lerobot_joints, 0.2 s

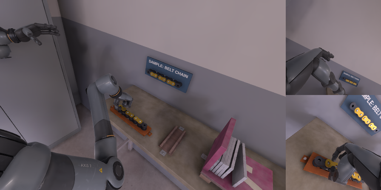R joints 18 32 -20 109 7 -101 65, 567 -291 46, -8 3 -100, 76 -65 -8, 7, tips 17 29 108, 25 59 109, 6 45 64, -14 43 56. L joints 46 73 -47 97 8 27 139, 629 126 364, -3 -98 -19, -92 10 -39, 96, tips 17 13 122, 29 -106 123, 6 -107 125, -18 -107 121. Torso joints 648. Base. Camera 33 -461 568, 80 10 -60, 20 -97 10
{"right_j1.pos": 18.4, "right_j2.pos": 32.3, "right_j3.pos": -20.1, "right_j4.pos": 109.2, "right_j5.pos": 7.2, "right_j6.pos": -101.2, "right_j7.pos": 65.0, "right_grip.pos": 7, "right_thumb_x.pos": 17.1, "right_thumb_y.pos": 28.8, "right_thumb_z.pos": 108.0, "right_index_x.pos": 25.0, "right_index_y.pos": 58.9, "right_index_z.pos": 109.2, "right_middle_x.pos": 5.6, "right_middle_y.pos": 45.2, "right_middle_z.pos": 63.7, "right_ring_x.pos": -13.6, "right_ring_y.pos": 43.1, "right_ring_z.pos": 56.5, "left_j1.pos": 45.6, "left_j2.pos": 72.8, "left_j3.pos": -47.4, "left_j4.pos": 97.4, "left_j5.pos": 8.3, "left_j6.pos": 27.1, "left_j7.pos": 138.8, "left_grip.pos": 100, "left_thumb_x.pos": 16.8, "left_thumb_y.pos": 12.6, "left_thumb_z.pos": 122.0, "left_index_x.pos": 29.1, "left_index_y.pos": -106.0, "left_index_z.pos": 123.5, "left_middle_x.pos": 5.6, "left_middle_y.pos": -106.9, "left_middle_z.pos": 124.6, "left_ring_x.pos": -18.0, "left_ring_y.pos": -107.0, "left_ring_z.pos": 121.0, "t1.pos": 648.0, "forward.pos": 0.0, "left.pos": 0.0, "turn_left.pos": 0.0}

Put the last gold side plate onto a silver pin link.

{"right_j1.pos": 18.2, "right_j2.pos": 32.2, "right_j3.pos": -20.3, "right_j4.pos": 108.8, "right_j5.pos": 7.0, "right_j6.pos": -100.6, "right_j7.pos": 65.1, "right_grip.pos": 0, "right_thumb_x.pos": 18.1, "right_thumb_y.pos": 35.8, "right_thumb_z.pos": 104.9, "right_index_x.pos": 25.1, "right_index_y.pos": 52.5, "right_index_z.pos": 105.6, "right_middle_x.pos": 5.6, "right_middle_y.pos": 45.2, "right_middle_z.pos": 63.6, "right_ring_x.pos": -13.5, "right_ring_y.pos": 43.1, "right_ring_z.pos": 56.4, "left_j1.pos": 45.6, "left_j2.pos": 72.7, "left_j3.pos": -47.5, "left_j4.pos": 97.4, "left_j5.pos": 8.3, "left_j6.pos": 27.2, "left_j7.pos": 138.8, "left_grip.pos": 100, "left_thumb_x.pos": 16.8, "left_thumb_y.pos": 12.6, "left_thumb_z.pos": 122.0, "left_index_x.pos": 29.1, "left_index_y.pos": -105.9, "left_index_z.pos": 123.5, "left_middle_x.pos": 5.6, "left_middle_y.pos": -106.9, "left_middle_z.pos": 124.6, "left_ring_x.pos": -18.0, "left_ring_y.pos": -107.0, "left_ring_z.pos": 121.0, "t1.pos": 648.0, "forward.pos": 0.0, "left.pos": 0.0, "turn_left.pos": 0.0}
